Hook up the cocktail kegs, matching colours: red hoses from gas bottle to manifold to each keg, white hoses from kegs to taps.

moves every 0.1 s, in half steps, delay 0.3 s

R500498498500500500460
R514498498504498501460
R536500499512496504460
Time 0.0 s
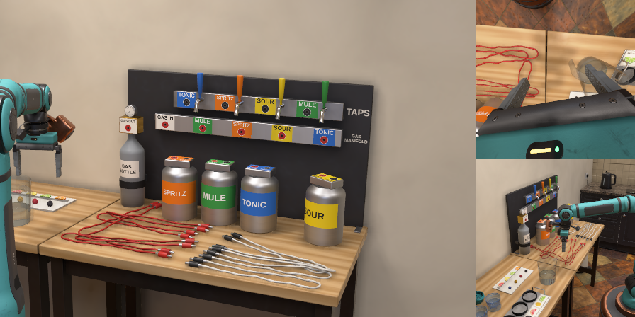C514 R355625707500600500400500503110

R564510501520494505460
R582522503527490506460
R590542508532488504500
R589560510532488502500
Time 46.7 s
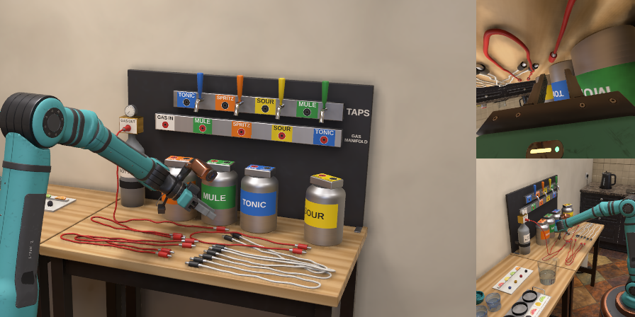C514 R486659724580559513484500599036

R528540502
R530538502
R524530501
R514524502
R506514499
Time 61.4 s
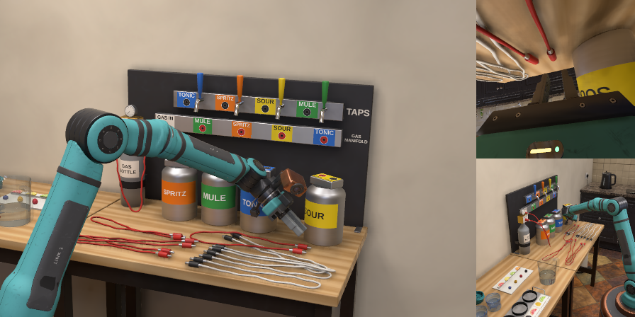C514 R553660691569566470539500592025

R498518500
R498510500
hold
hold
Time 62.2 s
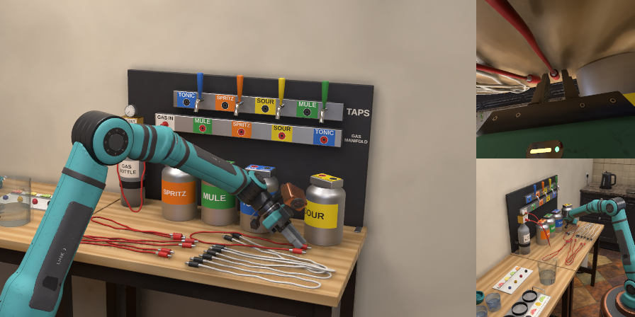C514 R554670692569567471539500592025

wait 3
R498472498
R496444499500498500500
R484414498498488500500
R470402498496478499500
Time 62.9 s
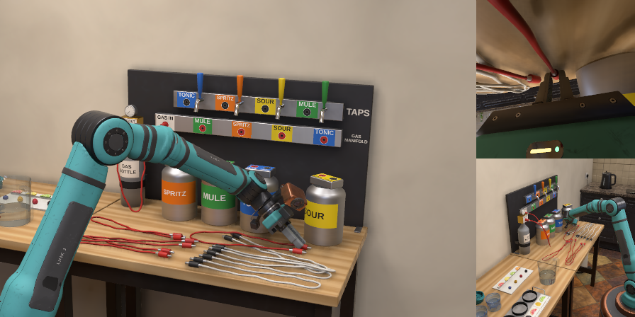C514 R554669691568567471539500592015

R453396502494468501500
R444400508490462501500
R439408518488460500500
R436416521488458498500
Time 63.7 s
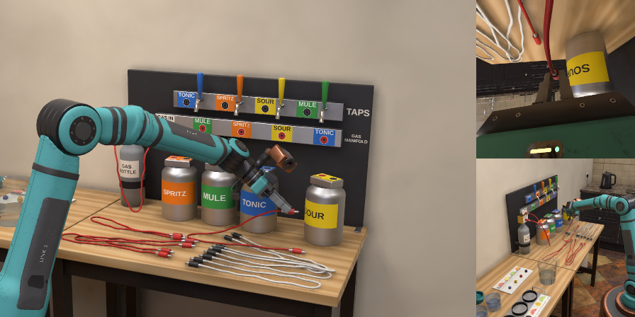C514 R541641694575565487510509599015

R437434532488458496500
R439434532489458494500
R441436532487458494500
R443438532487458492500
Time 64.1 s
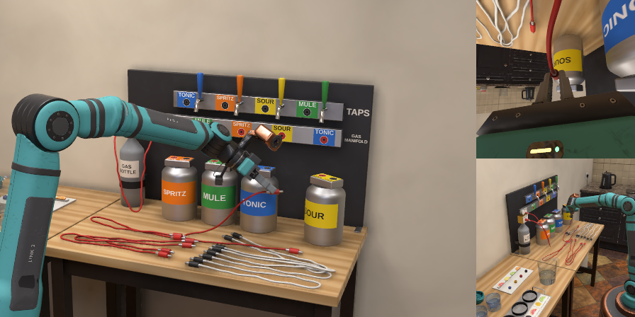C514 R529628700577564502484517597015

R447442533487458492500
R453444536487458492500
R461448537487460490500
R468450538487460490500
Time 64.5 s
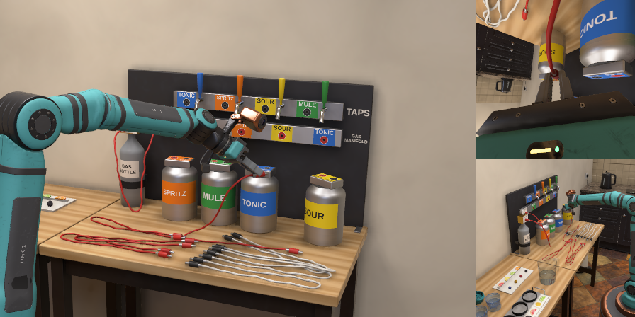C514 R519617706577562517460526588015

R483456538488460488500
R497458538486460486500
R515466540486462484500
R530472545486462482500
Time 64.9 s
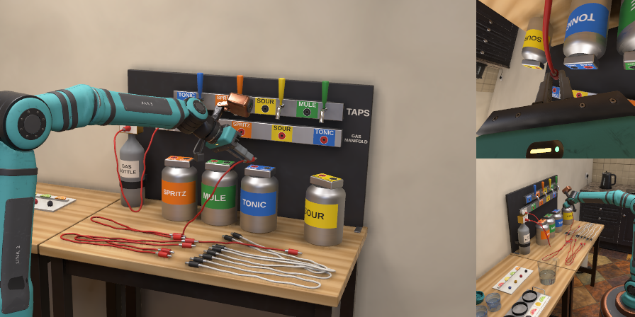C514 R512608713574560530441536572015

R546478549486464482500
R559484553485464480500
R572486563485466478500
R579490574487468478500
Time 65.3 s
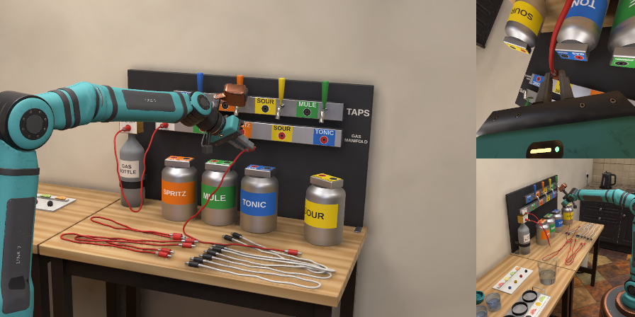C514 R513602721571556543430548553015

R572492581491476481500
R560492579494484485500
R541494570
R524494558
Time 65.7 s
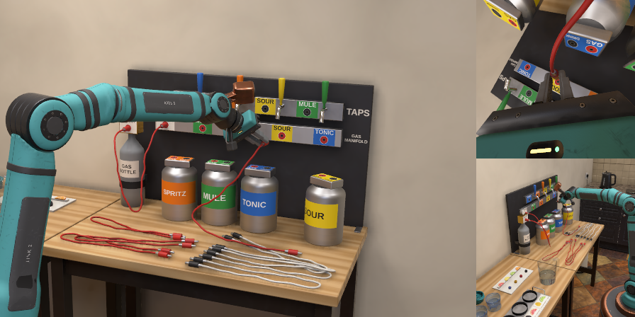C514 R524600730568553551427560534015

R511496536
hold
hold
hold
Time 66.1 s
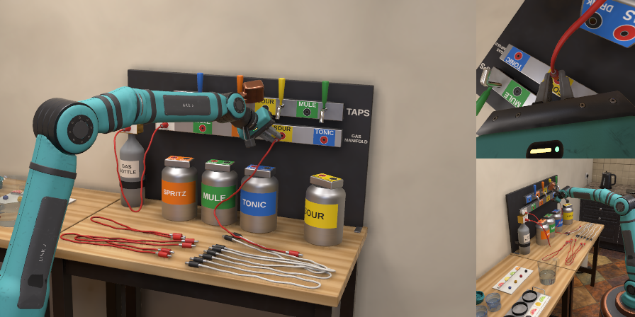C514 R535599744567550555430567525015

hold
R499496504500498500500
R503494510500496500500
R504494517
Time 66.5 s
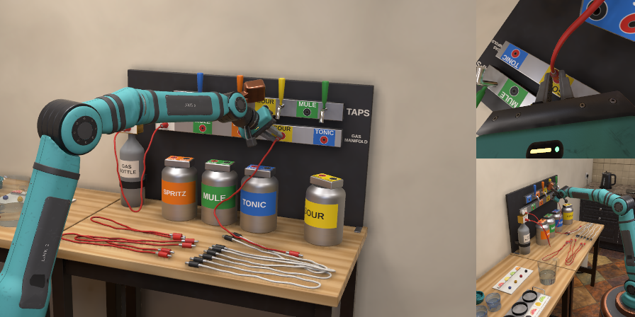C514 R536599748567550556430567525015

R506496517
R504496515
R503496510
R501496508
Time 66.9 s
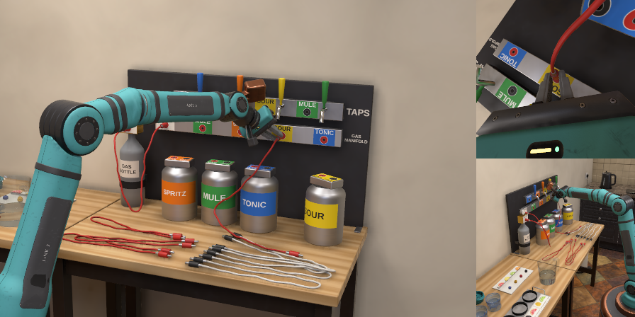C514 R536599749566550557429567524015

hold
hold
hold
R499496504500498498500
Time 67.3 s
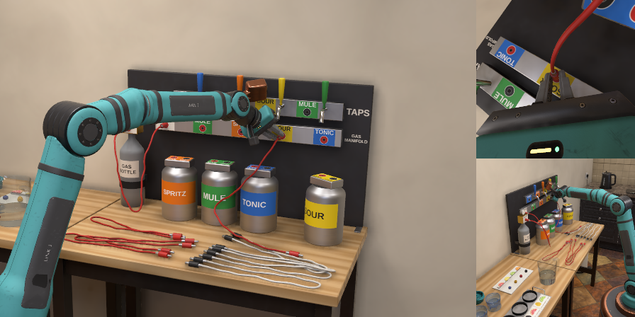C514 R537599751566550556429566524015

R501498508502498498500
R503500519505496497500
R506502527508492497500
R508502529
R506504527
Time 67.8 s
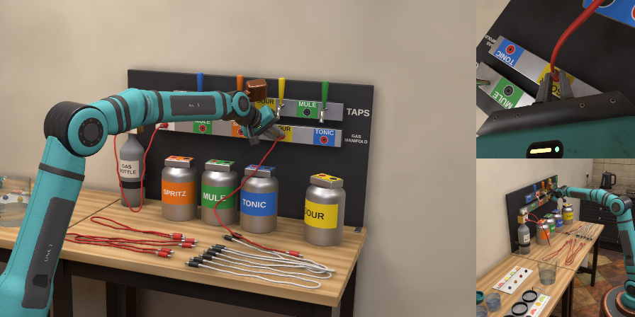C514 R537599752566550556429567523015

R505502525502498498500
R505502525500500500500
R505502523502498498500
R505504521506494497500
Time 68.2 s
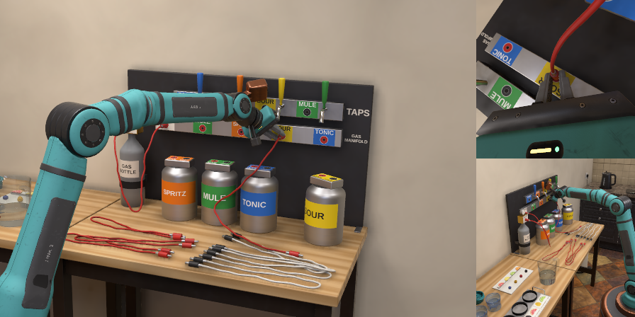C514 R538599753565549559429567523015

R502502512505494497500
R501498506500498500500
R498498500
R497496495498502502500
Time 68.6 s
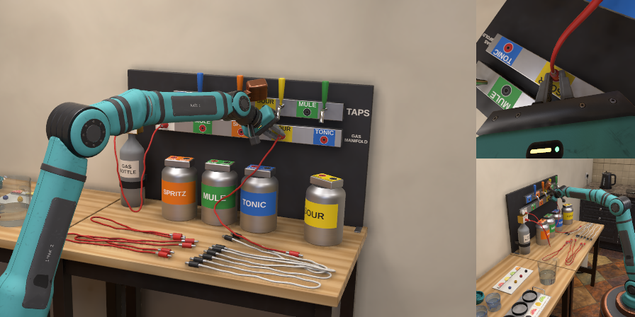C514 R538599754566549557429567524015

hold
hold
hold
R496496497500500500510
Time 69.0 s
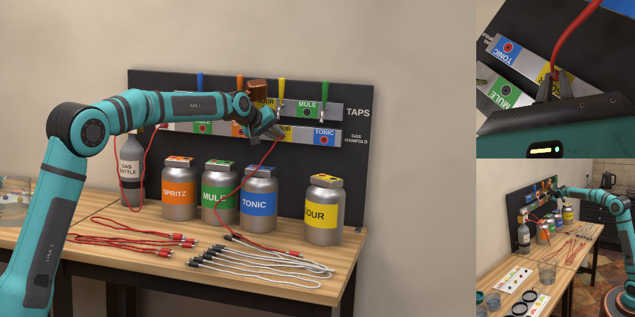C514 R538599754566549557430567523015

hold
R497496495
hold
R495496493
R485492478
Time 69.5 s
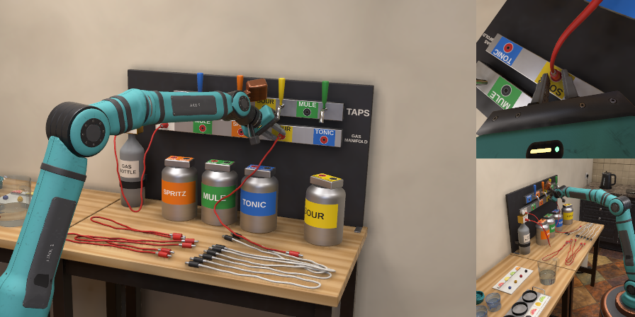C514 R538599753566550556430567524025

R474486456
R461480430502502502500
R456482413503506505500
R461496406504516513500
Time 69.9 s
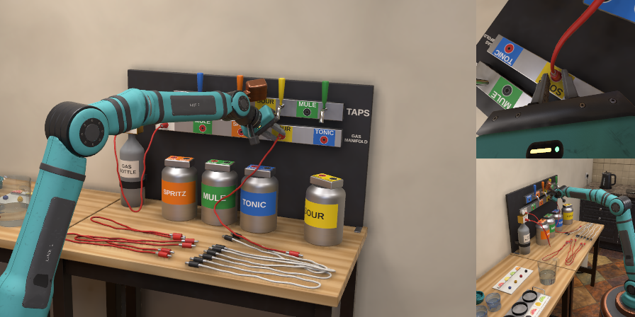C514 R537599752566550556429567524025

R473510407507524519500
R484524415511532524500
R488528424513534524500
R491530432513534524500
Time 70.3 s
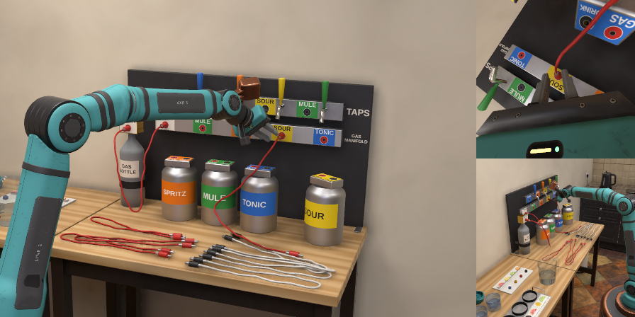C514 R530597738567551555429564527025

R495532437511534522500
R496534441511536522500
R498536441511538520500
R498534443511538520500
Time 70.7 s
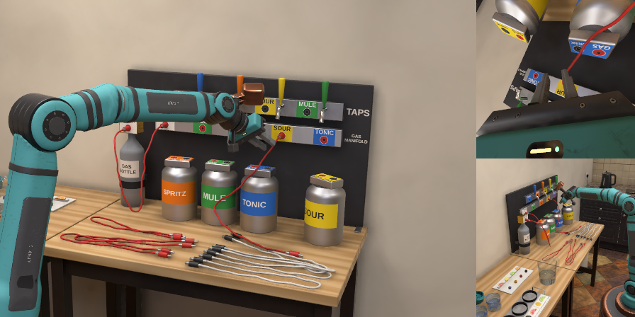C514 R528602724569557546427551546025

R500536445512538518500
R499538447512538518500
R501540448510538516500
R501542448510538516500
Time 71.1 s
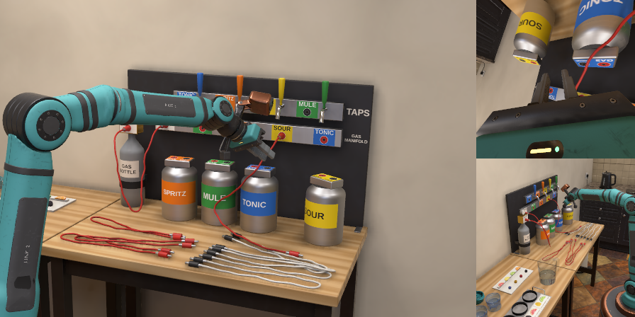C514 R528609714570563534434537566025

R501542450510538516500
R501542452510538516500
R501544452510538516500
R502546454510540514500
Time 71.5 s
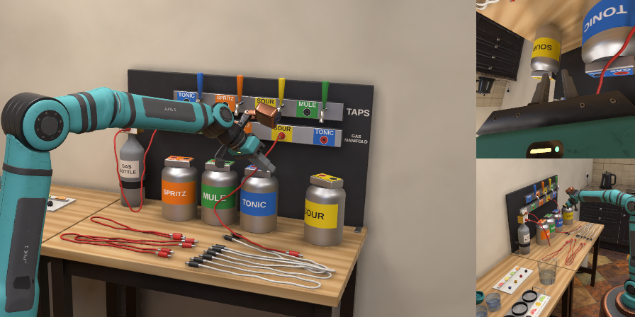C514 R528616706570567524447527580025

R503546452510540514500
R504548454511540512500
R504550454511540512500
R506552454511540512500
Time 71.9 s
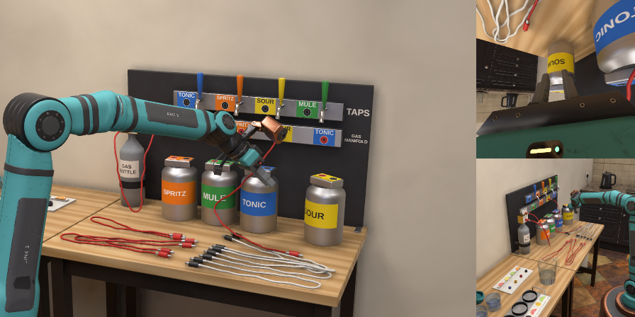C514 R528625696567574511468515594025

R508556455511540512500
R514562456509540511500
R518570456509540511500
R526574461507534509500
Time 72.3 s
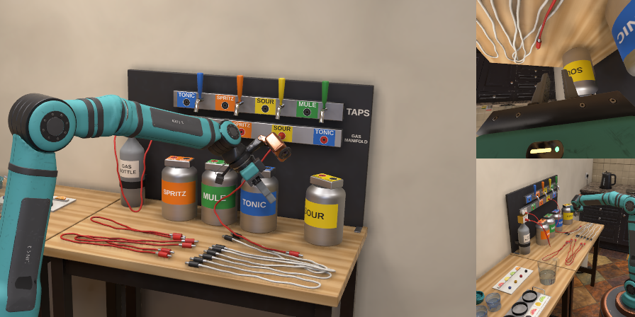C514 R530635688563578500492506599025

R531574468505526507500
R533566478
R532552486
R519528493
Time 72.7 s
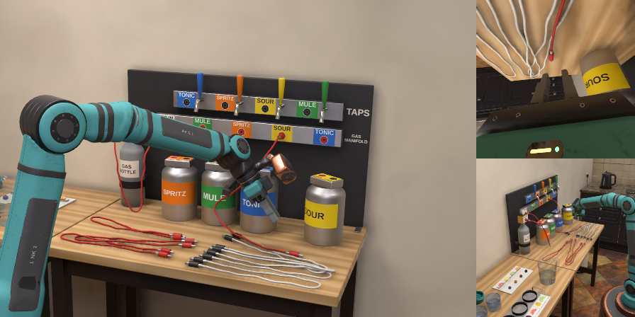C514 R533647681556582491516501599025

hold
hold
R498496498
hold
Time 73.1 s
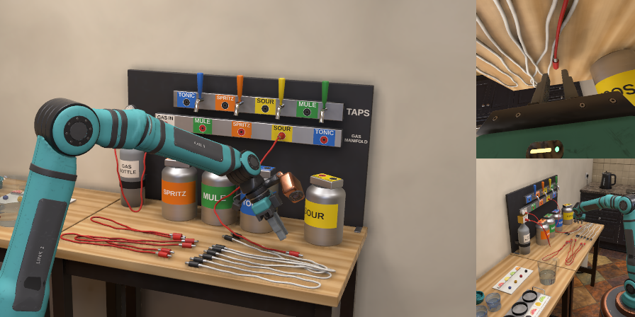C514 R539658678554583488522500598025

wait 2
R504500499497504492500
R510504497496508483500
R514510498493510477500
R514510498493510477500
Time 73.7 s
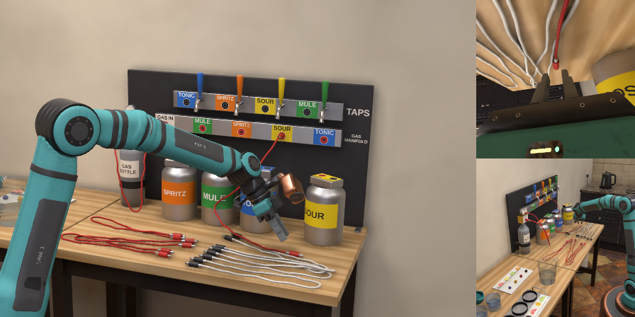C514 R539658678554583488522500598025

R513510496493510477500
R515508496493510477500
R515508494493510477500
R515508496493510477500
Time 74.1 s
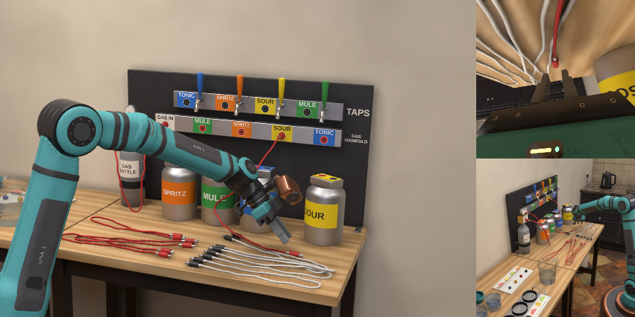C514 R541660678562576482527501596025

R513508496493510477500
R510508497493510477500
R508516497
R503522496497504492500
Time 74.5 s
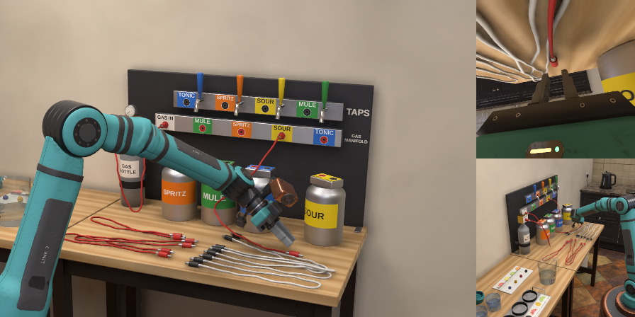C514 R544662677570567476532501595025

R501522496
R498518500
R501508506
R503502510
